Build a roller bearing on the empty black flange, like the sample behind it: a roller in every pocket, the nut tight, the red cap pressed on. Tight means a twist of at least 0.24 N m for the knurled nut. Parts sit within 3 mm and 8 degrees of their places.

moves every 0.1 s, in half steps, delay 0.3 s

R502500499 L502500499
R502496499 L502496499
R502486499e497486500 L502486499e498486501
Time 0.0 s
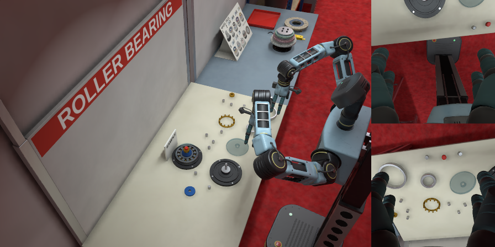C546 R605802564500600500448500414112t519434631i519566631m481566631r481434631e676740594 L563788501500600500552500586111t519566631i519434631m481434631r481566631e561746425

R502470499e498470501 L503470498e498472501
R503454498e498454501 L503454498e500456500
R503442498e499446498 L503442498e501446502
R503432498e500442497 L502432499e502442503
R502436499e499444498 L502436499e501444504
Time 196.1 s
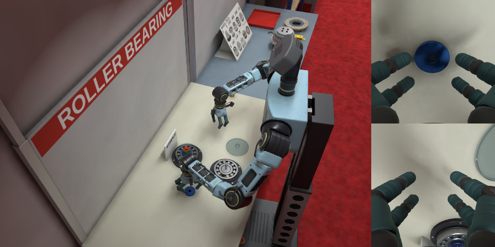C546 R529854585500600500543500410044t519470631i519530631m481530631r481470631e597786619 L484868482500600500597500525050t518533617i519467617m481467617r481533617e536802427

R517514628502508499500
R515512628502508499500
R515512628502508499500
R517512626
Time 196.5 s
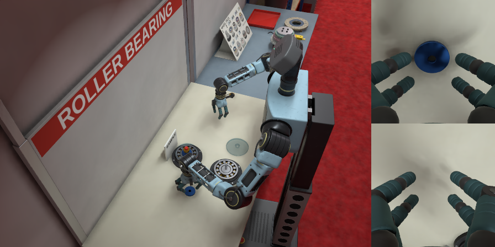C546 R532857607500600499539499408044t519470631i519530631m481530631r481470631e603777624 L484868482500600500597500525050t518533617i519467617m481467617r481533617e536802427

R515512620502506501500
R514514608502508501500
R512516592502508501500
R510520570502506499500
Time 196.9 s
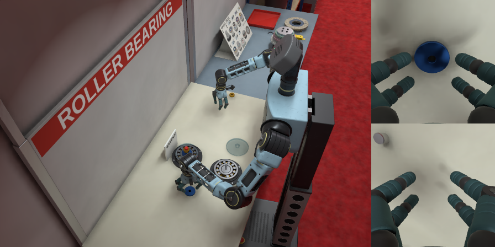C546 R534859630501600499535499406044t519470631i519530631m481530631r481470631e604774626 L484868482500600500597500525050t518533617i519467617m481467617r481533617e536802427

R508524545502506499500
R504520524
R503512510
hold
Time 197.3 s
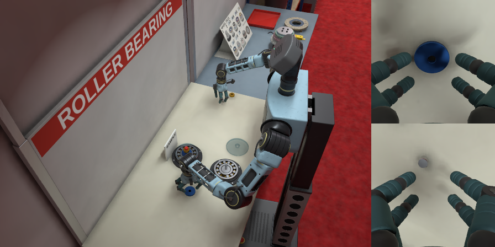C546 R536862647500600499531499405044t519470631i519530631m481530631r481470631e602775625 L484868482500600500597500525050t518533617i519467617m481467617r481533617e536802427

hold
hold
hold
hold
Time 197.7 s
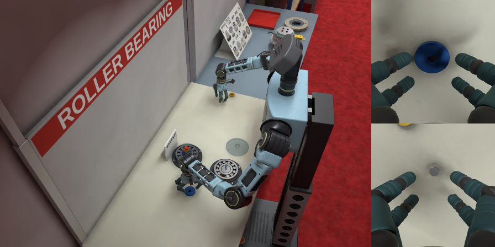C546 R537865650500600500530500404044t519470631i519530631m481530631r481470631e601777624 L484868482500600500597500525050t518533617i519467617m481467617r481533617e536802427

R501498496
R500498494 L501500496
R500498494
hold
L501500496
hold
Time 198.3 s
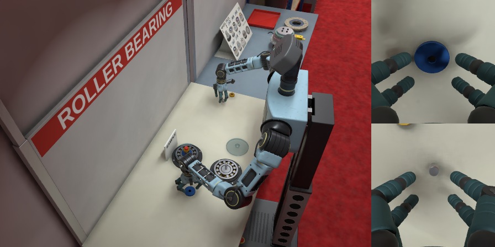C546 R537865650500600500530500404044t519470631i519530631m481530631r481470631e601777624 L484868482500600500597500525050t518533617i519467617m481467617r481533617e536802427

hold
R501512498t500502500i500497500m500497500r500503500
R503524497t500512500i500488500m500488500r500512500
R503530497i500488500m500488500r500512500
R502524499t500512500i500487500m500488500r500512500
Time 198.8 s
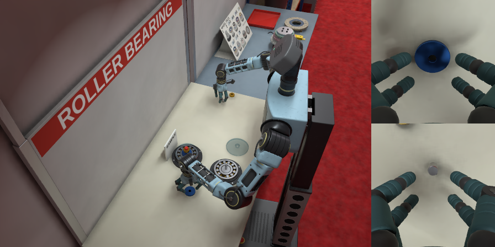C546 R537865650500600500530500404044t519470631i519530631m481530631r481470631e601777624 L484868481500600500597500525050t518533617i519467617m481467617r481533617e536802426

R502516499t500504500i500496499m500497499r500503499
Rt500505499i500492498m500492498r500508498
R501502498t500504500i500495500m500495500r500505500
Rt500504500m500496500r500504500
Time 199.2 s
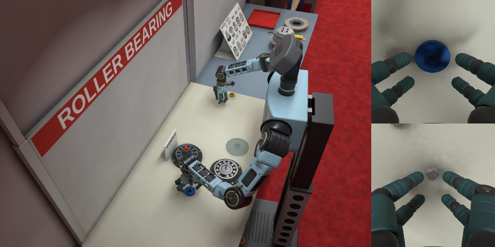C546 R537870650500600500530500404022t519482631i519519631m481519631r481481631e599780623 L484868481500600500597500525050t518533617i519467617m481467617r481533617e536802426

Rt500499500i500499500m500501500r500499500
Rt500505498i500491496m500493497r500507497
Rt500511495i500483492m500485493r500515493
Rt500514494i500479490m500481491r500519491
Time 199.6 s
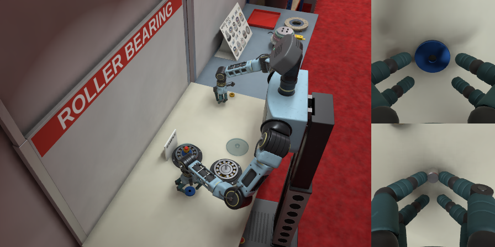C546 R537871650500600500530500404013t519485631i519515631m481513631r481487631e599780622 L484868481500600500597500525050t518533617i519467617m481467617r481533617e536802426

hold
Rt500514495i500479490m500487494r500513494
hold
hold
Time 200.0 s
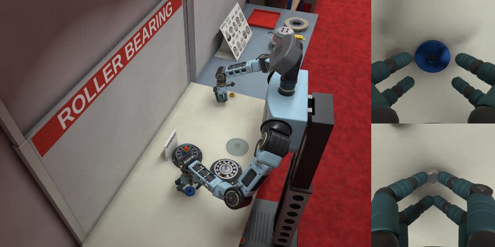C546 R537871650500600500530500404011t519486630i519513630m481506628r481494628e599780622 L484868481500600500597500525050t518533617i519467617m481467617r481533617e536802426

R501496498t500513494
R501492498
R501486498
R501478496
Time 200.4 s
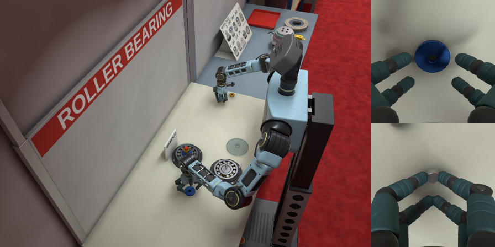C546 R537871650500600500530500404010t519487630i519513630m481505628r481494628e599780622 L484868481500600500597500525050t518533617i519467617m481467617r481533617e536802426

R500464494500496500500
R501450487500490500500
R500438463500486500500
R499434434500484500500
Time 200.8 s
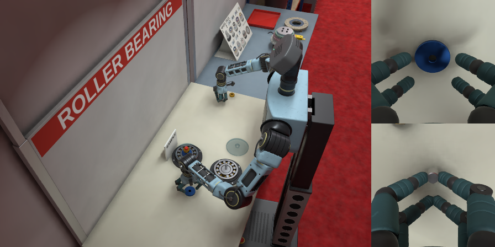C546 R537869650500600500530500404010t519487630i519513630m481505628r481494628e600779623 L484868481500600500597500525050t518533617i519467617m481467617r481533617e536802426

R497446402498484501500
R494462377498482501500
R493476363498482501500
R492482359498482501500
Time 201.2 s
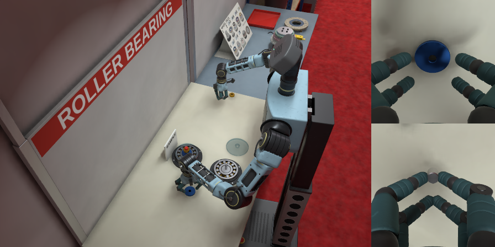C546 R536860645500600501536501407010t519487630i519513630m481505628r481494628e604773626 L484868481500600500597500525050t518533617i519467617m481467617r481533617e536802426

R491484358498482501500
R494484359498482499500
R494484359498482499500
R492484359498482501500
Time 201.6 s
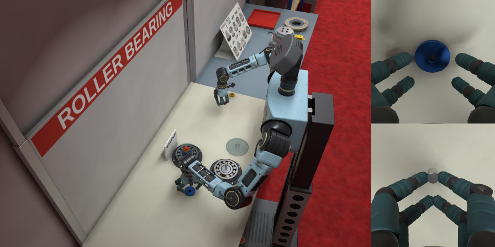C546 R535855624500600501545501411010t519487630i519513630m481505628r481494628e606771627 L484868481500600500597500525050t518533617i519467617m481467617r481533617e536802426

R492484359498482501500
R492484361500482500500
R492482361500482500500
R492482359500482500500e451570447
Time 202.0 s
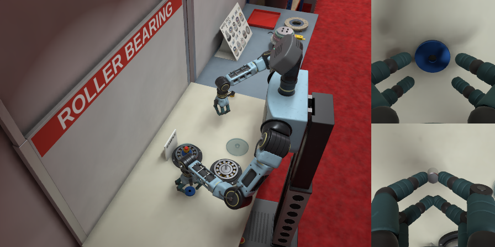C546 R533853600500600500554500416010t519487630i519513630m481505628r481494628e603777624 L484868481500600500597500525050t518533617i519467617m481467617r481533617e536802426

R492484359498482501500
R492484361498482501500
R492484361498482501500
R492484361500482500500
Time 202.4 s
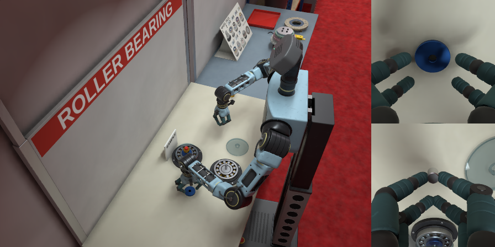C546 R532850577500600501563500422010t519487630i519513630m481505628r481494628e596787618 L484868481500600500597500525050t518533617i519467617m481467617r481533617e536802427

R492484361500484500500
R494484361498482501500
R494482361498482501500
R494482361498482501500
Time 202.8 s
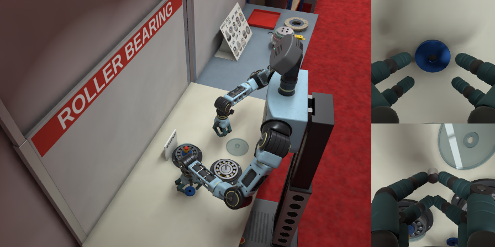C546 R530848553500600500571500429010t519487630i519513630m481505628r481494628e585798606 L484868481500600500597500525050t518533617i519467617m481467617r481533617e536802427

R493482363498482501500
R493484363498482501500e442510389
R493486363500482500500e447502386
R495492365498482501500e456496388
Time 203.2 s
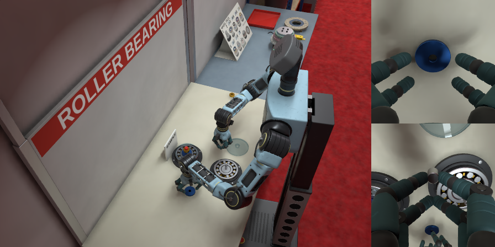C546 R529845533500600500577500436010t519487630i519513630m481505628r481494628e573803590 L484868481500600500597500525050t518533617i519467617m481467617r481533617e536802427

R496518383499484502500i500478489r500513493
R498548407499484502500
R500570444499482502500
R500576475498482501500
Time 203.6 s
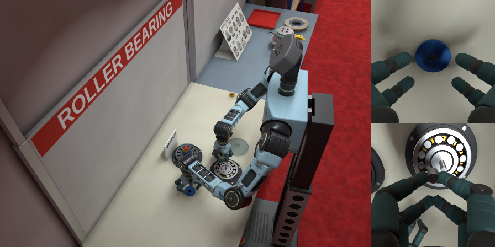C546 R527843506501600500584500446010t519487630i519513630m481505628r481494628e564804571 L484868481500600500597500525050t518533617i519467617m481467617r481533617e536802426

R501568496498484501500
R502552501496488501500
R503532503
hold
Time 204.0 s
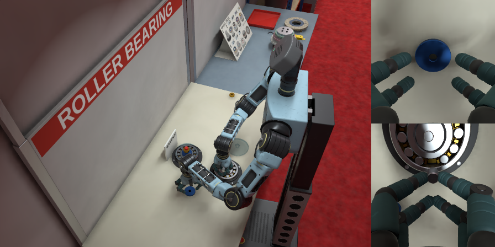C546 R526853494500600501589500455010t519487630i519513630m481505628r481494628e562803561 L484868481500600500597500525050t518533617i519467617m481467617r481533617e536802427

hold
hold
R502500501
hold
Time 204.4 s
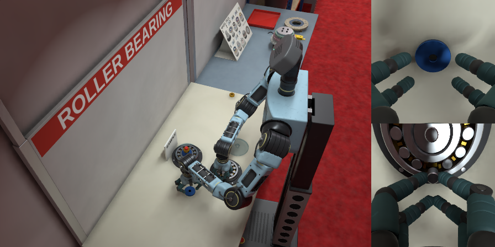C546 R526860494500600500591500459010t519487630i519513630m481505628r481494628e562804561 L484868481500600500597500525050t518533617i519467617m481467617r481533617e536802426

hold
hold
R503500505
R503500505502500499500
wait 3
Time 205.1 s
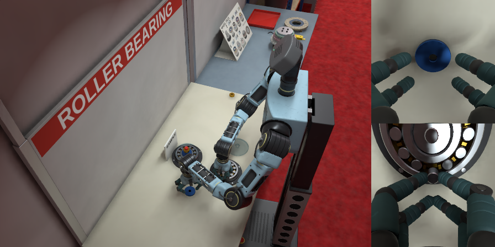C546 R526860494500600499591500459010t519487630i519513630m481505628r481494628e563804561 L484868481500600500597500525050t518533617i519467617m481467617r481533617e536802426

R501504502 L501516502
R501508504 L498532501
R501512504 L498538501
R503514503 L501534502
R502514501 L502526501
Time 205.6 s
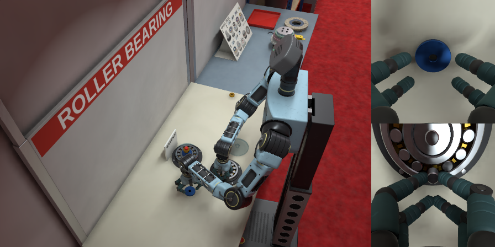C546 R526860494500600500591500459010t519487630i519513630m481505628r481494628e563804561 L484869481500600500597500525050t518533617i519467617m481467617r481533617e536802427

R502512501 L502518501
R502508501 L502512501
L502508501
hold
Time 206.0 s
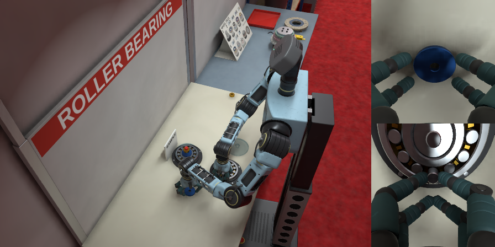C546 R526863494500600500591500459010t519487630i519513630m481505628r481494628e563804561 L483875481500600500597500525050t518533617i519467617m481467617r481533617e537803429

Li500499500
hold
Lm500499500
Li500499500
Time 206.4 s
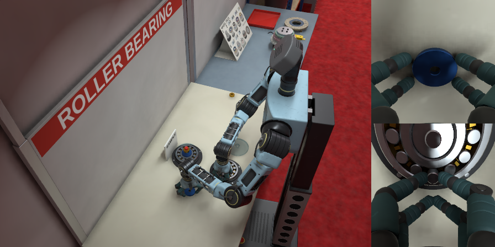C546 R526864494500600500591500459010t518487630i519513630m481505628r481494628e563804561 L483876481500600500597500525050t518533617i519467617m481467617r481533617e537804429

hold
Rt500506498i500488495m500494497r500507497 L502502501t500494495i500506495m500506495r500494495
R502498501t500500499i500499500m500499500r500499500
R502496501t500498500i500502500m500502500r500498500 L502502501
Rt500496500i500504500m500504500r500496500 Lt500500501i500501500m500501500r500499500
R502492501t500490501i500511500m500514501r500487501 Lt500499500i500503500m500503500r500497500
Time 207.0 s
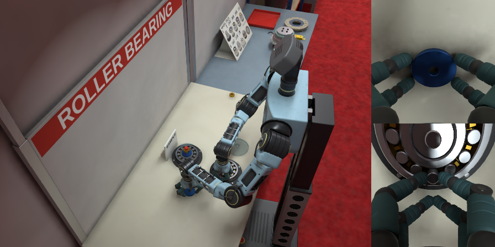C546 R526864494500600500591500459011t518486630i519513630m481506628r481494628e563804561 L483877481500600500597500525045t519530614i519469615m481469615r481531615e537804429

R502486501t500487501i500512500m500516502r500484502 Lt500498500i500504500m500504500r500496500
R502474501t500492500i500509500m500515502r500486502
R502460501t500497500r500491501 L502500501
R502460501m500505501r500495501
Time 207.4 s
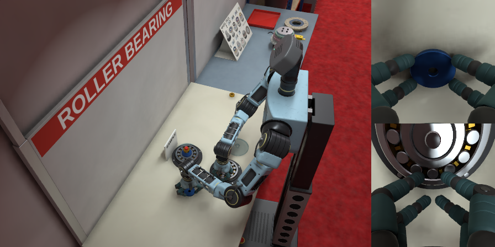C546 R526863494500600500591500459025t518479631i519520631m481513629r481486629e563804561 L483877481500600500597500525040t519528613i519472613m481471613r481528613e537804430

R502472501m500503501
L502500501
Rr500499500
L502498501
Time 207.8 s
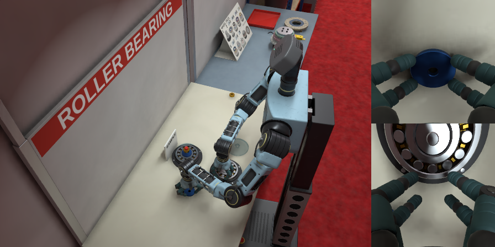C546 R526858494500600500591500459037t518474631i519526631m481525630r481475630e562804562 L483877481500600500597500525038t519527613i519473613m481472614r481528613e537804430

Rr500499500
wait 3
L502498501
hold
hold
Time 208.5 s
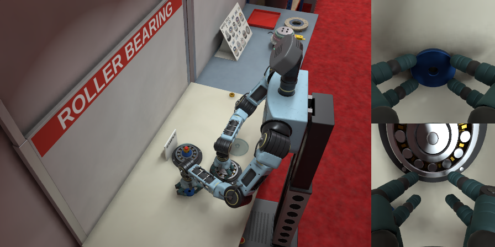C546 R526856494500600500591500459037t518474631i519527631m481526631r481474631e562804562 L483876481500600500597500525036t518527612i519474613m481473614r481527613e537804429

Lt500498499i500503498m500504498r500496498
hold
Lm500504498
Lt500498499i500504498r500495498
Lt500497498i500505497m500505497r500495497
Li500506497m500506497r500494497
L503498503m500507497r500493497
Lr500493497
L503498503
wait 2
R509500518t500494500i500506500m500507500r500494500 L502496501
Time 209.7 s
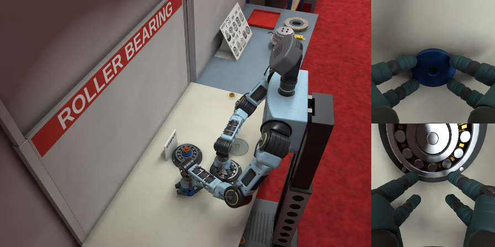C546 R526856494500600500591500459037t518474631i519527631m481526631r481474631e562804562 L483876481500600500597500525035t519526611i519474612m481474612r481526612e537804429

R519504539499500502500t500482500i500518500m500518500r500482500 L502494501
R532508566t500471500i500529500m500529500r500471500 L502490501
R543510586t500465499i500536499m500536499r500464499 L502486501
R550512601t500464491i500538491m500538491r500462491 L504480501
R554514610t500475491i500527491 L504474501
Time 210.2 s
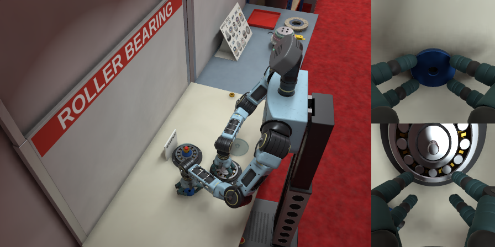C546 R528857498500600500591500459057t518463631i519536631m481536632r481464631e563804565 L483876481500600500597500525035t519526611i519474612m481474612r481526612e537804429

R555516614m500516492 L505462503500502500500
R556516616e567486604 L509450504
R556514618r500497499e570476601 L522440513500504500500
R556514616 L541436522500504500500
